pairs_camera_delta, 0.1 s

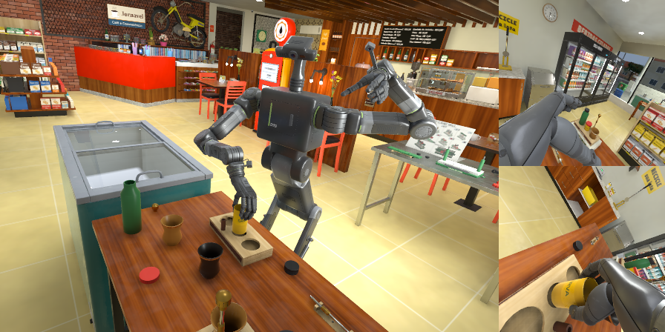R -29 178 1084, -27 95 17, 77 31 -56, 48, tips 15 15 124, 21 78 125, 3 78 125, -12 72 122, -28 73 110. L 326 -223 875, -84 51 -19, -32 -18 93, 96, tips 15 12 123, 21 -106 124, 4 -106 125, -13 -107 122, -28 -104 102. Base. Camera 703, 10 -92 -38

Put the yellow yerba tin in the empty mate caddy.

R: position x=+0 y=+4 z=+3 grip=-14 thumb thumb_x=+1 thumb_y=+20 thumb_z=-3 index index_x=-1 index_y=-12 index_z=-2 middle middle_x=+0 middle_y=-8 middle_z=-2 ring ring_x=+0 ring_y=+0 ring_z=+0 little little_x=+0 little_y=+0 little_z=+0 | L: position x=+0 y=+0 z=+0
